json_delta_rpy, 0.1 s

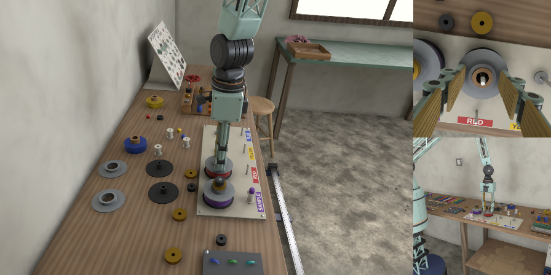R 385 -569 73, 0 0 -100, 0 -100 0, 59. Base. Camera 435 146 610, 0 -84 -55, -100 -4 6

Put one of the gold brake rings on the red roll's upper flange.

{"arm": {"position": {"x": 0.4, "y": 0.9, "z": 12.0}}}
